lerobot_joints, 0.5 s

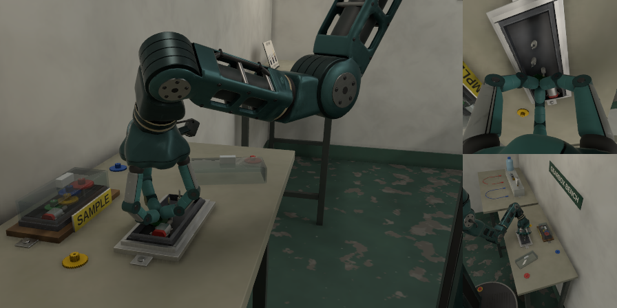R joints -59 26 81 -42 -106 -99, 367 333 25, 0 -1 -100, -82 58 0, 5, tips 0 -11 136, 8 5 136, -10 6 137. Torso joints 649. Base. Camera 37 798 315, 39 -86 -32, -91 -41 1
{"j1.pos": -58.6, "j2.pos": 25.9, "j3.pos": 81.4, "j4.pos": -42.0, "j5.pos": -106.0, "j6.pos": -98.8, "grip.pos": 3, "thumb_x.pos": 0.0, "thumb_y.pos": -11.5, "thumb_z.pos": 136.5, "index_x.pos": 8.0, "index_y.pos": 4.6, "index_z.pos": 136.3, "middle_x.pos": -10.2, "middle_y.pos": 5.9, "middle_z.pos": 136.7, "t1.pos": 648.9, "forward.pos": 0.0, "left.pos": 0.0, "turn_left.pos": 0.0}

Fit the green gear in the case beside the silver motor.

{"j1.pos": -58.6, "j2.pos": 25.9, "j3.pos": 81.2, "j4.pos": -42.0, "j5.pos": -105.9, "j6.pos": -98.7, "grip.pos": 6, "thumb_x.pos": 0.0, "thumb_y.pos": -14.1, "thumb_z.pos": 136.3, "index_x.pos": 9.0, "index_y.pos": 5.1, "index_z.pos": 136.4, "middle_x.pos": -11.3, "middle_y.pos": 6.4, "middle_z.pos": 136.7, "t1.pos": 648.9, "forward.pos": 0.0, "left.pos": 0.0, "turn_left.pos": 0.0}
